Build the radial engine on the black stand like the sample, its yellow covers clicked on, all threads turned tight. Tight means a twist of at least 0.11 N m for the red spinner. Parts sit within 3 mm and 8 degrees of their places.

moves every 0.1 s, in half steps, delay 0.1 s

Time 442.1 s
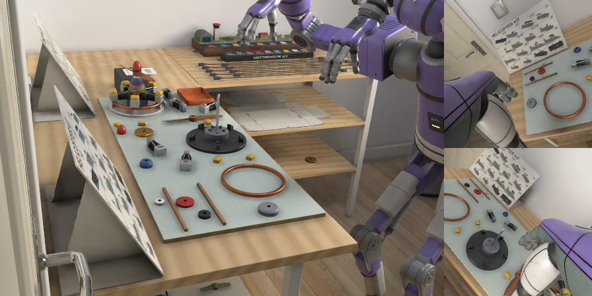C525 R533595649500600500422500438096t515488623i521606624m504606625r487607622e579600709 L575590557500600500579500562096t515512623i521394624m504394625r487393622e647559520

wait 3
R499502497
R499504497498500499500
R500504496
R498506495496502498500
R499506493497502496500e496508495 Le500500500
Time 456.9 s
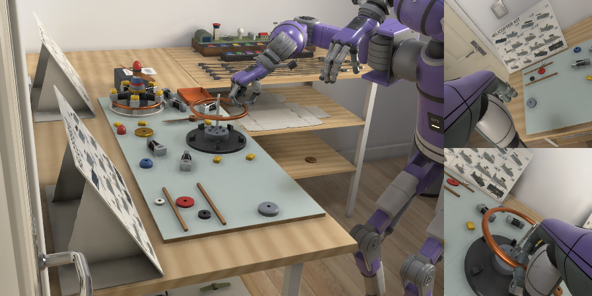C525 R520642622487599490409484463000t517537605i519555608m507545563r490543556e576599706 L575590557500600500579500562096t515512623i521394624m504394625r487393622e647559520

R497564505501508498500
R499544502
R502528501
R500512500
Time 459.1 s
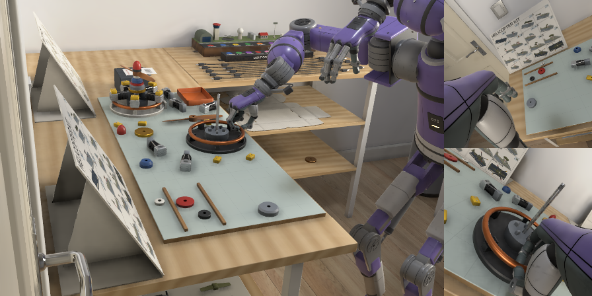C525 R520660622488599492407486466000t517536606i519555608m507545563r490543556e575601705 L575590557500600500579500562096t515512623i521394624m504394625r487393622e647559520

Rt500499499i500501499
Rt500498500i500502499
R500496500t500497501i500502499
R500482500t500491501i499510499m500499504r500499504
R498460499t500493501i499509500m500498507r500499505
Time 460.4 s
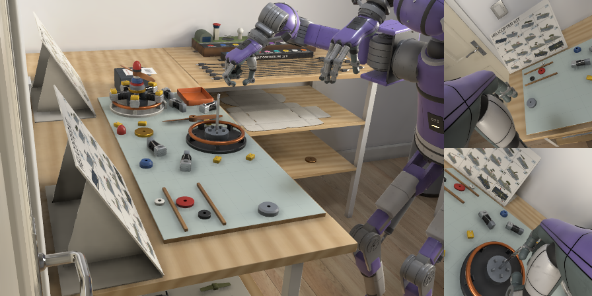C525 R517620619499600499411499454012t517528607i518566608m507544574r490540566e567597696 L575590557500600500579500562096t515512623i521394624m504394625r487393622e647559520

R496478495
R498494499
hold
hold
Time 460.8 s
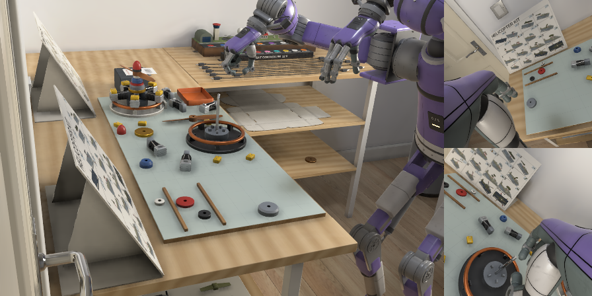C525 R517614618501600500412500453012t517528607i518566608m507544574r490540566e565595693 L575590557500600500579500562096t515512623i521394624m504394625r487393622e647559520

hold
B500498500
B501495500
B502491500
B503487500
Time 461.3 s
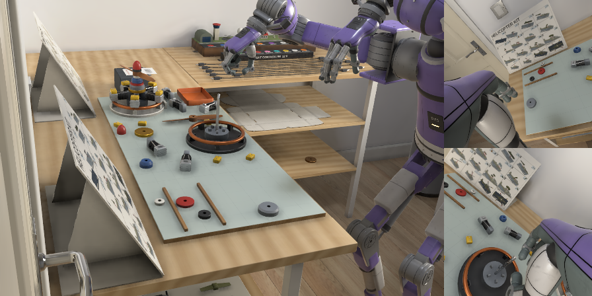C525 R516614618500600500412500453012t517528607i518566608m507544574r490540566e565595694 L575590558500600500579500562096t515512623i521394624m504394625r487393622e647559521

B504483500
B504479500
B505476500
B505473500
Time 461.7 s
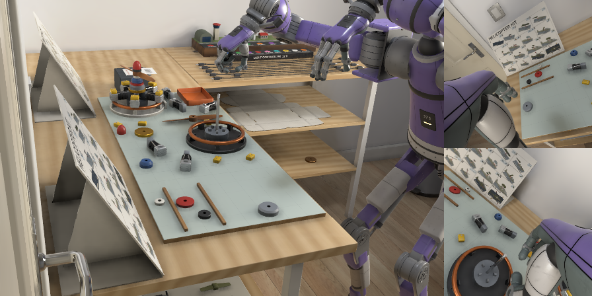C525 R511614622500600500412500453012t517528607i518566608m507544574r490540566e559595698 L569590562500600500579500562096t515512623i521394624m504394625r487393622e641559525

B506470500
B507467500
B507466500
B507465500
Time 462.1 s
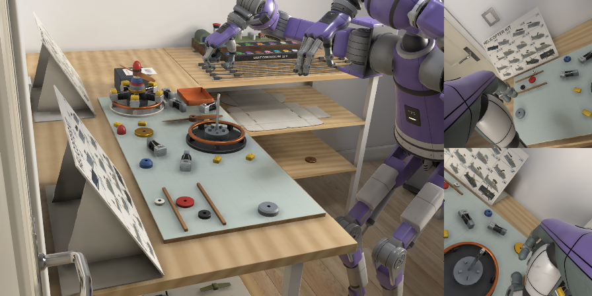C525 R501614631500600500412500453012t517528607i518566608m507544574r490540566e549595707 L560590570500600500579500562096t515512623i521394624m504394625r487393622e632559533

B508463500
B508462500
B508460500
B508460500
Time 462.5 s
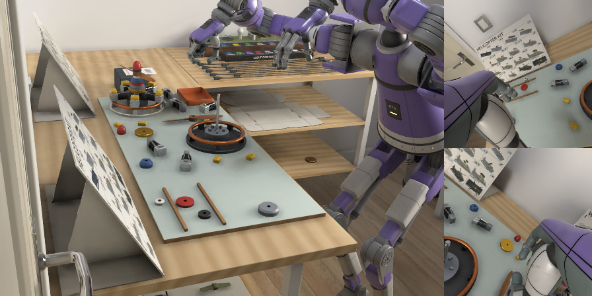C525 R489614641500600500412500453012t517528607i518566608m507544574r490540566e537595717 L547590581500600500579500562096t515512623i521394624m504394625r487393622e619559544

B508460500
B508461499
B508462499
B508464500
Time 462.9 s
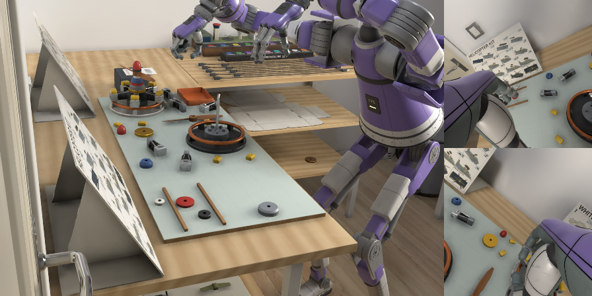C525 R475614653500600500412500453012t517528607i518566608m507544574r490540566e524595728 L534590592500600500579500562096t515512623i521394624m504394625r487393622e606559555

B507465500
B506467500
B506469500
B506472500
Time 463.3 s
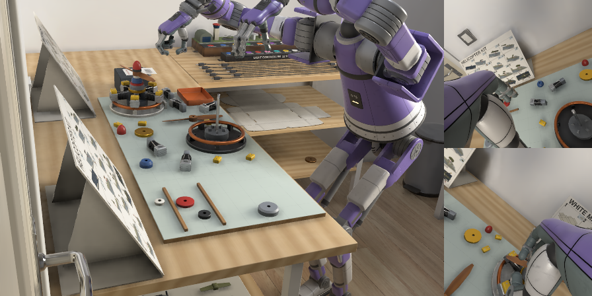C525 R464614663500600500412500453012t517528607i518566608m507544574r490540566e512595738 L522590602500600500579500562096t515512623i521394624m504394625r487393622e594559565

B506475500
B505478500
B504480500
B503484500
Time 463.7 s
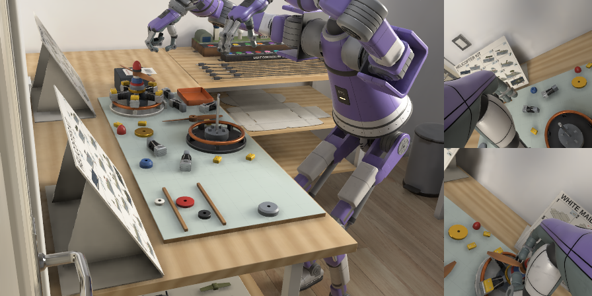C525 R455614670500600500412500453012t517528607i518566608m507544574r490540566e504595745 L514590609500600500579500562096t515512623i521394624m504394625r487393622e586559572

B502488500
B501492500
hold
hold
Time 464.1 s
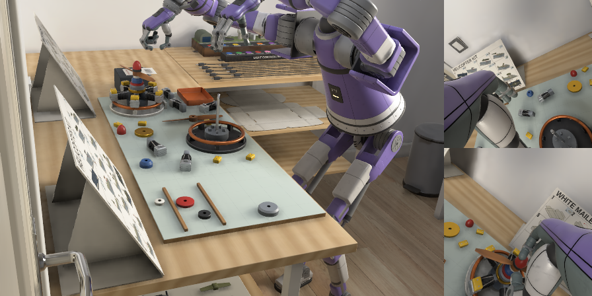C525 R451614674500600500412500453012t517528607i518566608m507544574r490540566e500595749 L509590613500600500579500562096t515512623i521394624m504394625r487393622e581559576

hold
hold
hold
hold
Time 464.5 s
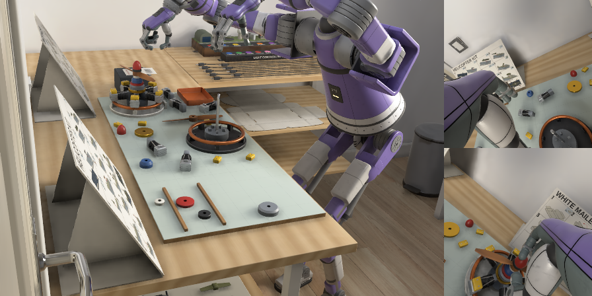C525 R451614674500600500412500453012t517528607i518566608m507544574r490540566e500595749 L510590613500600500579500562096t515512623i521394624m504394625r487393622e581559576

hold
Li501500500r500511501
Li502500500m501500500r500542494
Li502500500m502500500r502564467
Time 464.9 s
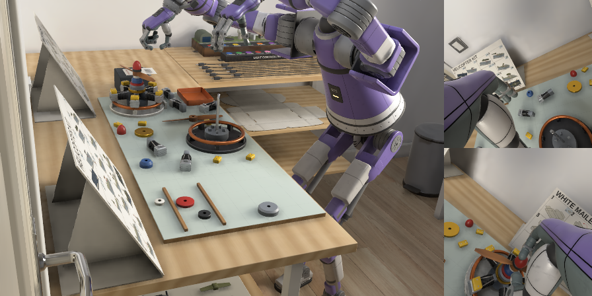C525 R451614674500600500412500453012t517528607i518566608m507544574r490540566e500595749 L509590613500600500579500562096t515512623i522394624m504394625r487400622e581559576

Lr503552448
Lr503524455
Li501500500r501503475
Lr500500492
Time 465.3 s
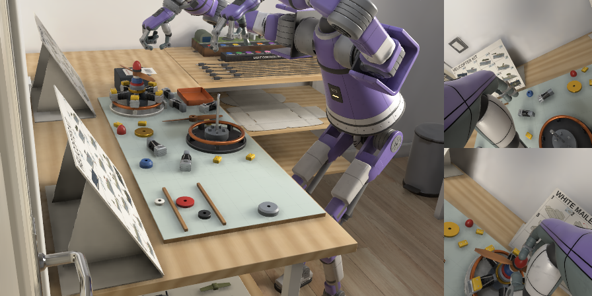C525 R451614674500600500412500453012t517528607i518566608m507544574r490540566e500595749 L509590613500600500579500562096t515512623i523394624m506394625r490460572e581559576

Li500502501r500500496
L498504508500502500500t500494501i500509501m500506500
L495512522500508500500t500489501i500515501m500512500
L491530541500518500500t500489501m500512500
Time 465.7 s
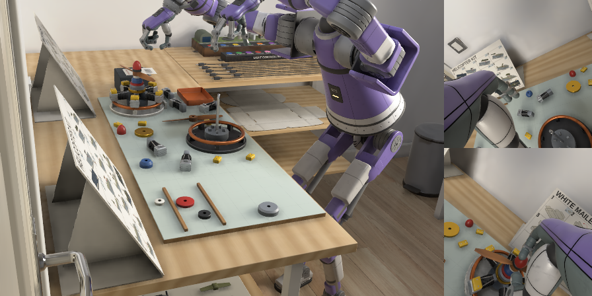C525 R451614674500600500412500453012t517528607i518566608m507544574r490540566e500595749 L509591614500600500579500561095t515509624i524401626m506397625r490460566e581559576

L488550560500528500500t500487500i500510499m500512500
L487564570500538500500t500487500i500511500m500512500
L487568570500544500500t500487500i500512500m500512500
L487570566500548500500t500487500i500512500m500512500e473542499
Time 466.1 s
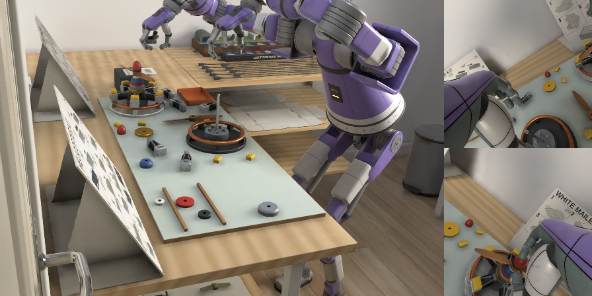C525 R451614674500600500412500453012t517528607i518566608m507544574r490540566e500595749 L507601627500600500591500541063t515493624i524416625m506413625r490460566e576564577

L488570564502552501500t500490500i500505500m500510500e476544498
L488570564502554501500t500497500i500504500m500505500e475548500
L488566560502552501500t500498500m500504500e477548501
L489566558500554500500t500497500i500503500
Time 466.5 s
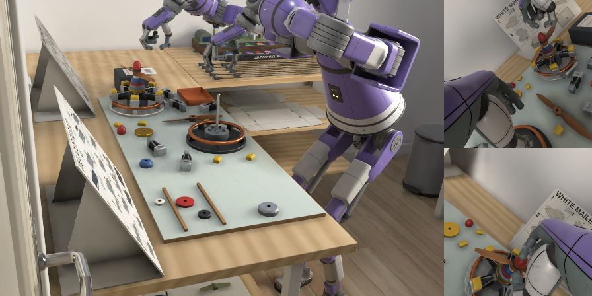C525 R451614674500600500412500453012t517528607i518566608m507544574r490540566e500595749 L504616641500600500600500504044t515483624i524425625m506424625r490460566e570573578

L489566558500554500500t501483497i499509499m500509498r500499498
L488566560502552501500t500497500i500502500m500502500r500499500
L487570561503552499500t500503500i500498500m501498500r500500501
L486568563500550500500
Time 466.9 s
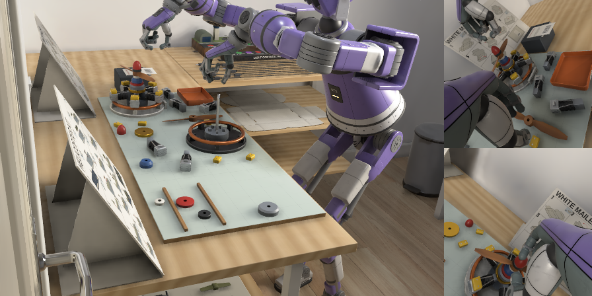C525 R451614674500600500412500453012t517528607i518566608m507544574r490540566e500595749 L502630653500600500594500466030t516474624i523430625m506429625r490459565e564584580

L486570568500550500500
L487568570502544501500e469544540
L486564568502538501500
L488546555500526500500
